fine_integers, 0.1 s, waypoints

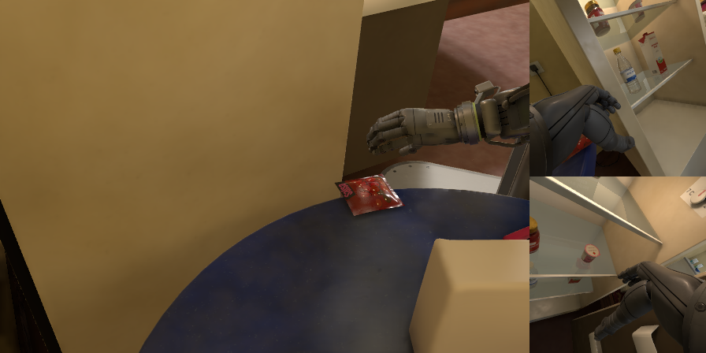R 408 45 1084, 0 0 -100, 100 0 0, 81, tips 13 -10 103, 18 89 104, 3 90 105, -11 90 102, -24 88 86. L 186 276 627, 54 -12 -83, -81 -37 -47, 52, tips 13 -7 104, 17 -71 105, 3 -72 105, -10 -72 102, -23 -74 92. Camera 140 1031 1157, 25 -73 -64, -94 -33 1
40827,4530,108386,-22222,-22197,46,8060,1253,-1035,10329,1775,8899,10427,330,8962,10528,-1055,8990,10218,-2367,8784,8576,18582,27557,62683,-23005,16204,-7791,5171,1253,-712,10398,1739,-7114,10512,311,-7174,10495,-1044,-7177,10228,-2310,-7366,9165

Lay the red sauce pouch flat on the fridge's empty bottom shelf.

40900,4513,108346,-22229,-22202,19,8060,1252,-1034,10329,1776,8898,10428,330,8961,10529,-1056,8989,10218,-2367,8783,8577,18943,28012,62155,-21193,15721,-8773,5166,1256,-696,10396,1736,-7129,10512,307,-7189,10497,-1039,-7173,10226,-2305,-7272,9160
